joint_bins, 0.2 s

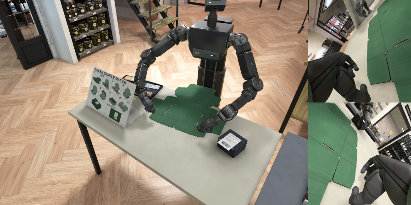R joints 52 42 -64 67 107 -46 -73, 600 -200 37, 19 12 -97, 31 93 17, 22, tips 14 15 91, 14 63 91, 5 36 63, -9 34 56, -18 33 50. L joints 40 34 -41 70 81 -51 -59, 612 189 37, 22 -8 -97, -45 88 -17, 22, tips 14 -15 90, 13 -63 91, 5 -37 62, -8 -34 56, -18 -33 50. Torso joints 752. Base. Camera 1547 428 1023, -67 -41 -62, -50 87 -5

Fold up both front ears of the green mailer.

128 128 128 129 127 129 128 70 128 128 128 128 128 128 128 128 128 128 128 128 128 128 128 128 128 128 127 129 128 127 71 128 128 128 128 128 128 128 128 128 128 128 128 128 128 128 128 128 128 128
